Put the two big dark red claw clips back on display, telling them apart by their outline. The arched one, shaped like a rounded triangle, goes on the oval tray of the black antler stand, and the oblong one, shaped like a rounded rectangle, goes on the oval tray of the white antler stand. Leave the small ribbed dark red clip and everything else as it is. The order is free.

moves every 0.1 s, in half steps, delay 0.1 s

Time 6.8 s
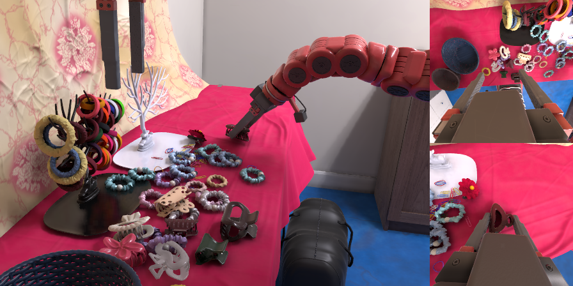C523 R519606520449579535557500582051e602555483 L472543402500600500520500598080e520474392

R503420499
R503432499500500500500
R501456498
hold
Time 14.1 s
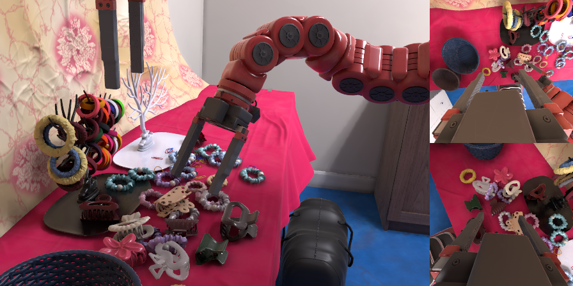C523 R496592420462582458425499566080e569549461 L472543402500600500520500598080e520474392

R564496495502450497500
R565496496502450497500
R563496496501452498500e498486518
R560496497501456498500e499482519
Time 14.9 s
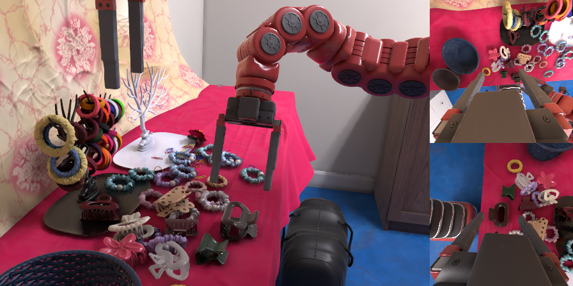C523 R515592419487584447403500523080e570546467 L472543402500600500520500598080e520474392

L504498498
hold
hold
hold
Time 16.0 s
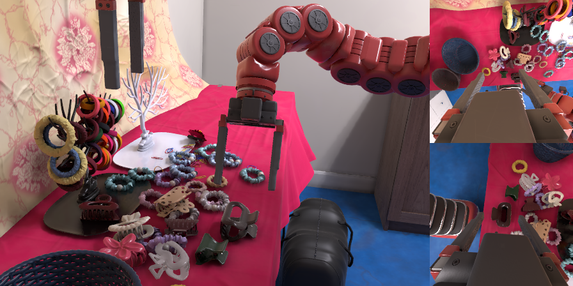C523 R516592419490584447402500519080e570545467 L472543402500600500520500598080e520474392

R498548482
R497560476
R496562478
R497558479
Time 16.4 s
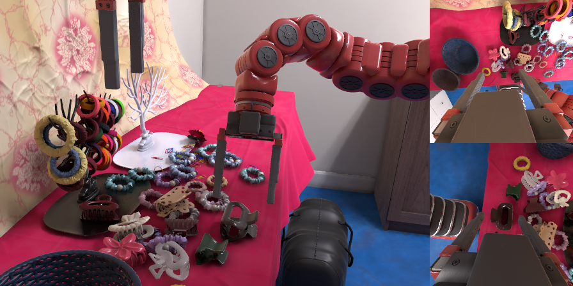C523 R516599417490584446402501519080e570549464 L472543402500600500520500598080e520474392

R498546484
R499536490
R499520494
hold
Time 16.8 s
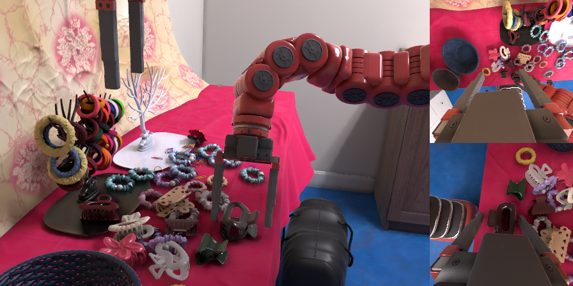C523 R515608414490584446402501519080e571554460 L472543402500600500520500598080e520474392

hold
R501498498502502501492
hold
R503498499
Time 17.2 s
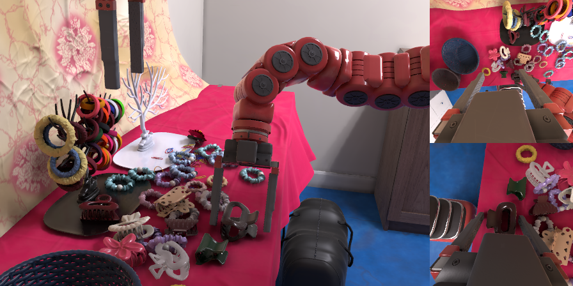C523 R515609414490584447402500519080e571554460 L472543402500600500520500598080e520474392

R503500499500500500492
hold
R503498499500500500492
hold
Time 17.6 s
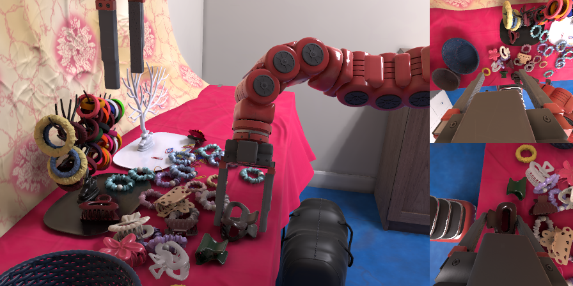C523 R515609414489584447402500520065e571554460 L472543402500600500520500598080e520474392

R503498499500500500492
hold
R501498498500500500492
R501494498
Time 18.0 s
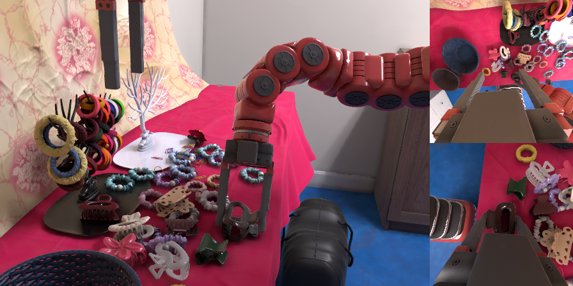C523 R515609414489584447402500520060e571554460 L472543402500600500520500598080e520474392

R501478498
R500458500
R500434500
R501416498
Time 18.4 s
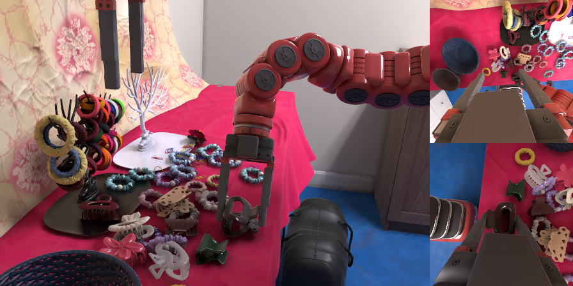C523 R515606414489584447402500520060e571553461 L472543402500600500520500598080e520474392

R501418498e484460516
R503432499e484462513
R500456500
hold
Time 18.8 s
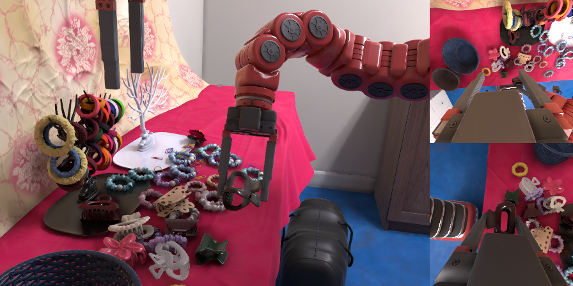C523 R515593414489584447402500520060e569547463 L472543402500600500520500598080e520474392

hold
hold
hold
R497498508500506500500
R487498520500516500500
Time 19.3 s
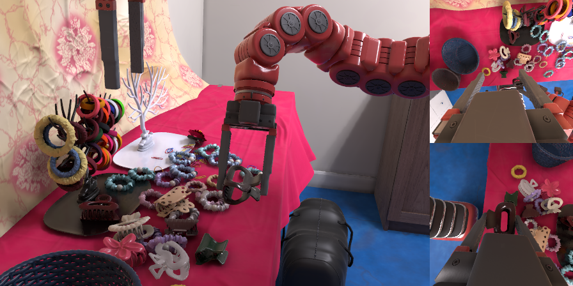C523 R515592414489584447402500520060e568545464 L472543402500600500520500598080e520474392

R475498537500528500500
R465498549499538502500
R461498558499544502500
R459498564502548501500
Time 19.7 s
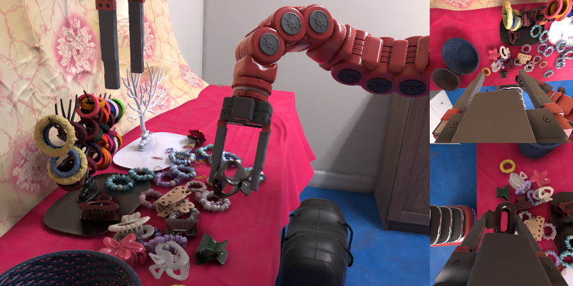C523 R510592420481584449406500535060e570545466 L472543402500600500520500598080e520474392

R457496568502550501500
R455496566502550501500
R457498565499550502500
R455498566499550502500
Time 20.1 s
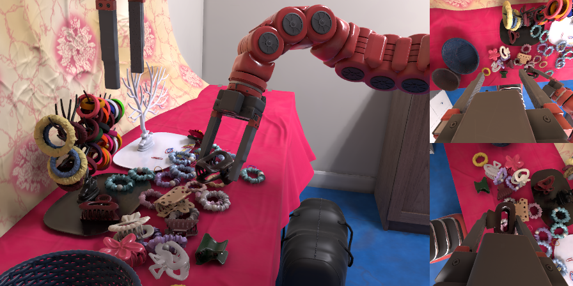C523 R503592431468584456420501560060e573544470 L472543402500600500520500598080e520474392

R455496566501552503500
R457496568502550501500
R457496568502550501500
R458498570502550501500
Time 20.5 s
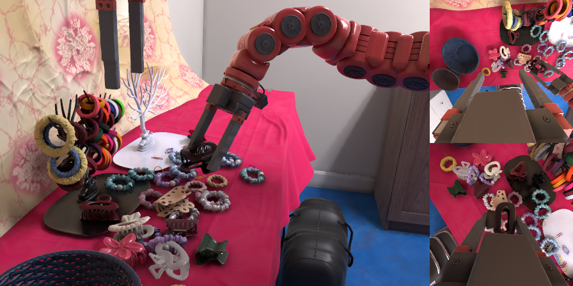C523 R496592442456584467440500580060e574544472 L472543402500600500520500598080e520474392

R460498570500552500500
R460498570502552501500
R459496569502550501500
R459496569502550501500
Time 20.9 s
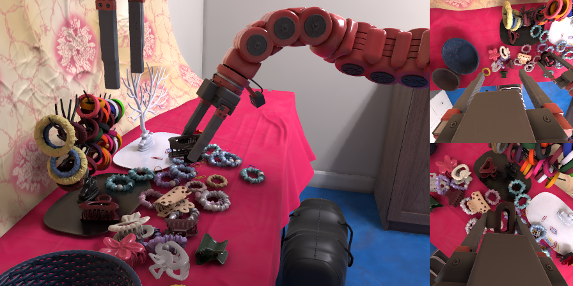C523 R489592454449584481466501594060e573542471 L472543402500600500520500598080e520474392

R462496568502550501500
R463498569502552501500e470504477 Le495498497
R463496569502550501500
R462498568502550501500
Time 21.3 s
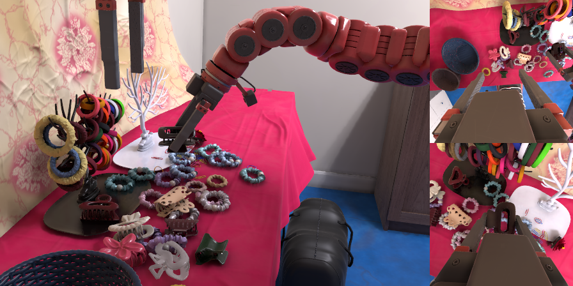C523 R482592466446584497494500600060e569541469 L472543402500600500520500598080e520474392

R460502570502550501500
R457510568502548501500
R451532559502538501500
R450558546502526501500
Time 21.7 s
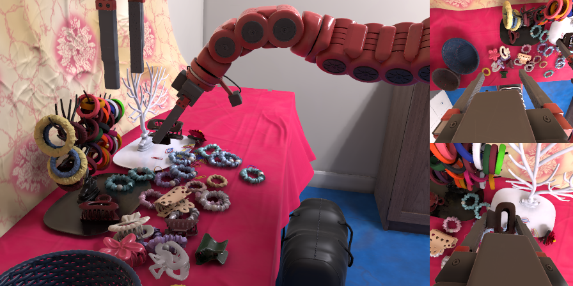C523 R474593478446584511522501598060e562540464 L472543402500600500520500598080e520474392

R453570526503514499500e423500443
R462570513e426492453
R471556504
R478540500
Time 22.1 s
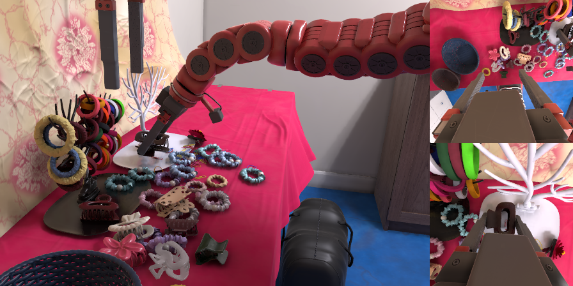C523 R466604483448584516531501595060e550539456 L472543402500600500520500598080e521474392

R488522497
hold
hold
hold
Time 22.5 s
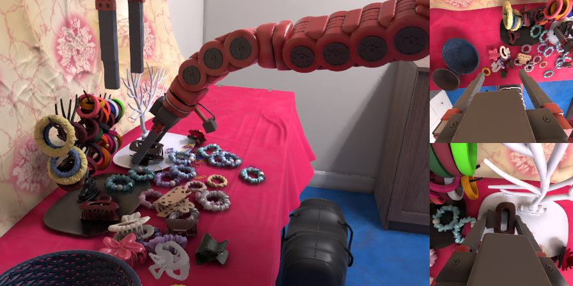C523 R464608483448584517530500595060e544537453 L472543402500600500520500598080e521474392

R501498498 L504498498
hold
hold
R503498499500500500514
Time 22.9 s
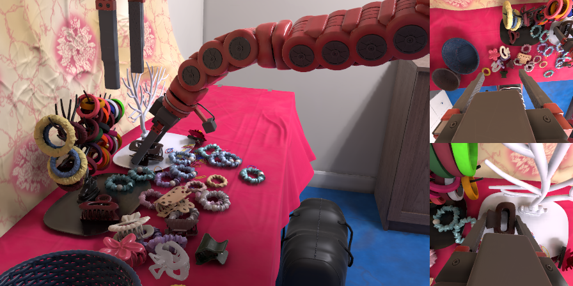C523 R464608483448584517530500595060e544537453 L472543402500600500520500598080e521474392

hold
hold
hold
R506494499
